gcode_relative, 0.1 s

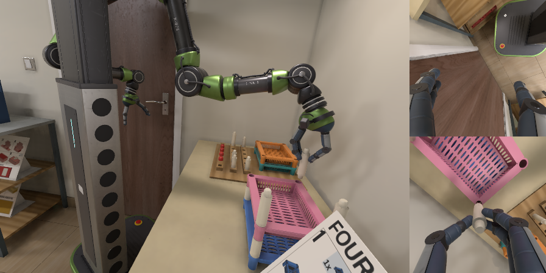R 235 -704 222, 0 0 -100, 11 99 0, 12, tips 0 -14 144, 12 15 146, -12 13 146. L 207 207 164, 29 -3 -96, -95 9 -29, 126, tips 0 75 145, 12 -74 147, -12 -74 147. Base. Camera -393 -796 437, 75 59 -31, 64 -76 8

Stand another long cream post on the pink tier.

T1 G91 G1 X0.5 Y0.2 Z-3.9 A0.6 B0.5 C0.0 S0.1
